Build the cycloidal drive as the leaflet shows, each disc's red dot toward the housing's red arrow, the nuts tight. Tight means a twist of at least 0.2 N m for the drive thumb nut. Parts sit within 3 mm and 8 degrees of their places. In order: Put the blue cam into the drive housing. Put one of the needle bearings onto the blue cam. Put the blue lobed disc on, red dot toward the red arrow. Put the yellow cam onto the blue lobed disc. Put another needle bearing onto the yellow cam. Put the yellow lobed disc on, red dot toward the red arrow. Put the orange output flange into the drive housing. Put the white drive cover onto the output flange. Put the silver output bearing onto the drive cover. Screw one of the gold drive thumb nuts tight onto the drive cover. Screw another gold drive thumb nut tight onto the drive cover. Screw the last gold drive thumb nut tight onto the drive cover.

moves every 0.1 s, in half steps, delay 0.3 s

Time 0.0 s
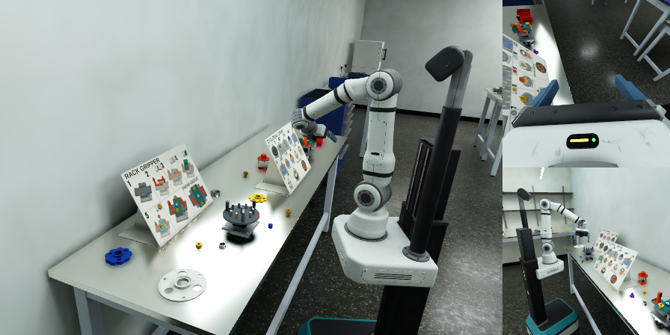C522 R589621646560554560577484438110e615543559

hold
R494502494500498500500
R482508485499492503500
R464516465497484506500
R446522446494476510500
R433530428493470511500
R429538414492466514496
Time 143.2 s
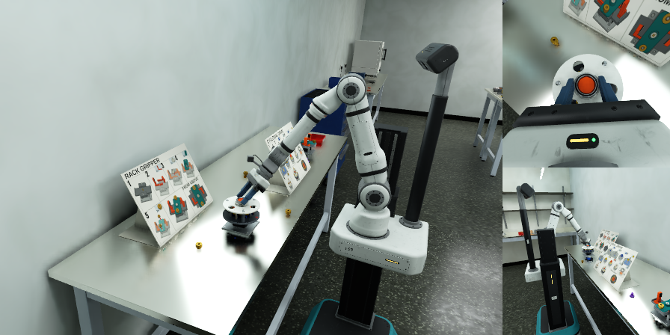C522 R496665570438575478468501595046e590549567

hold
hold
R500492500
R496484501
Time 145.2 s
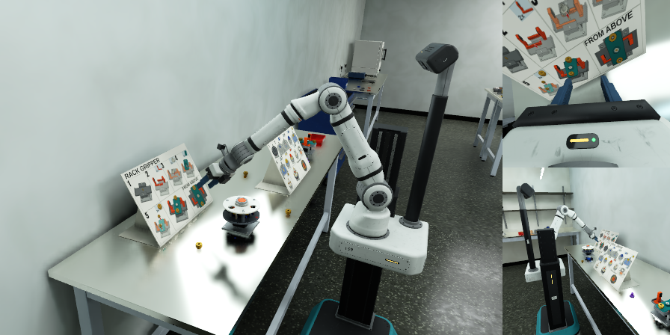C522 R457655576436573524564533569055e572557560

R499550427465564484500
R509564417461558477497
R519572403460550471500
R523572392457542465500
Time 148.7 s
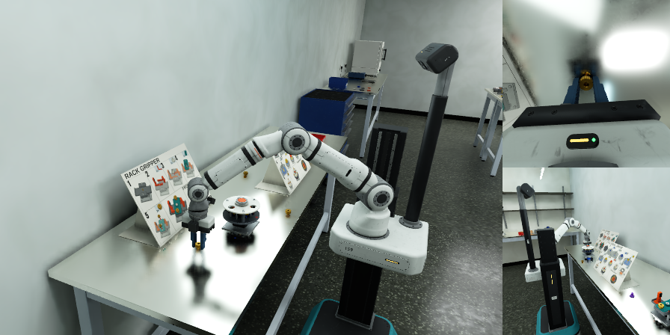C522 R460693528500600500594500465024e540589543

R497404551502456534500
R505396562508450543500
R514396569514446546500
R525402571522446541500
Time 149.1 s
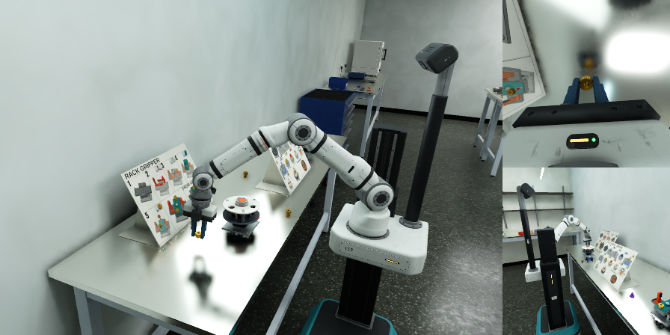C522 R459682533489599499597510478024e547579546

R533416569526448534500
R538446566529448515500
R543478567530450495500
R544506565530448474500
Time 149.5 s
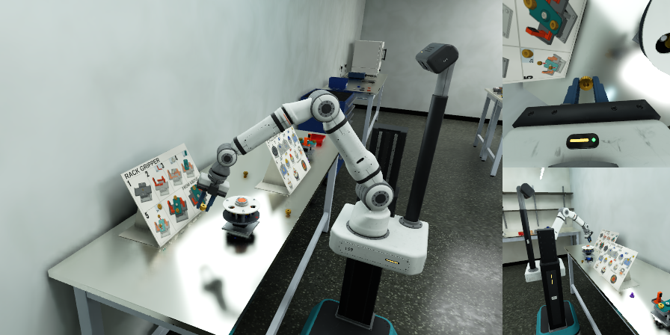C522 R462660547459591498590540517024e566560554

R550520564527446459500
R556522561520444452500
R557520557514446453500
R551520546507454460500
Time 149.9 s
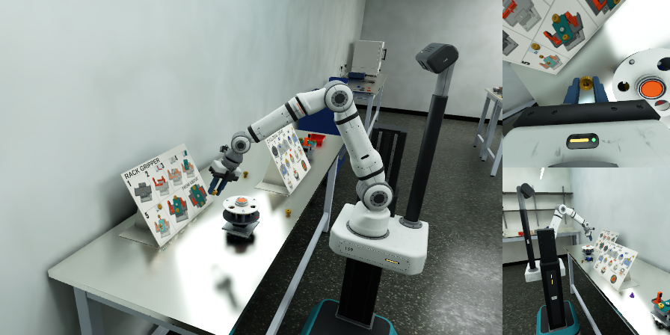C522 R471654561460592501575532557024e576554559

R541520533503464469500
R524522520500478480500
R512520510500490490500
R505512503
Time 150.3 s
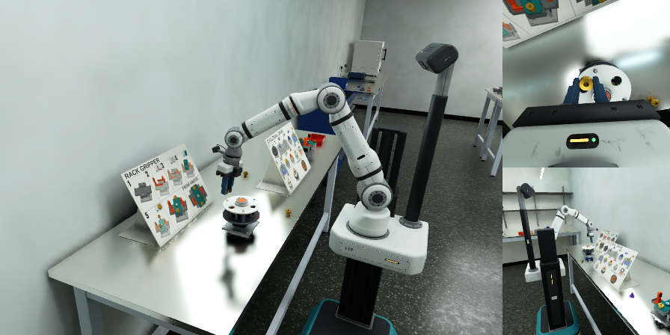C522 R483658572491600501553504585024e571557563

R502504500
hold
hold
R487506506
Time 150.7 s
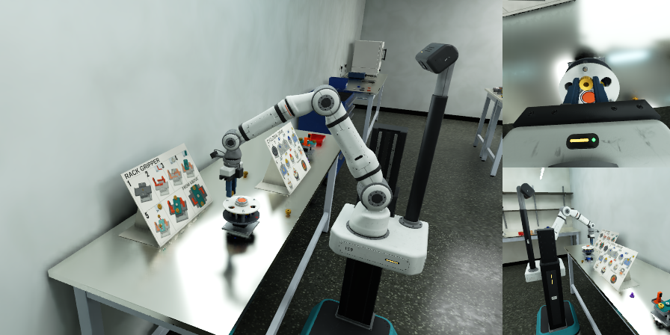C522 R486662575500600500544500590024e568559565

R475512511
R479514508
R492512503
R500508500
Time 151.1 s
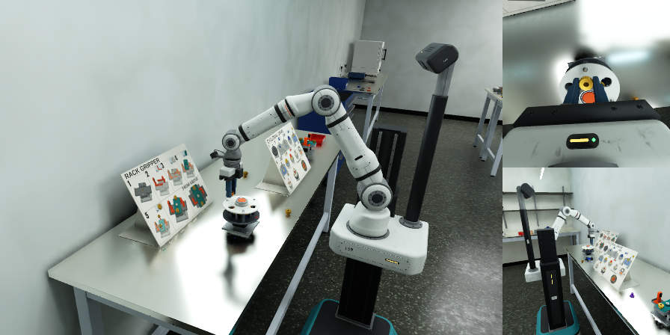C522 R486663575500600500544500590024e567560565

R500510500
R500512500
R502512500
R500506500
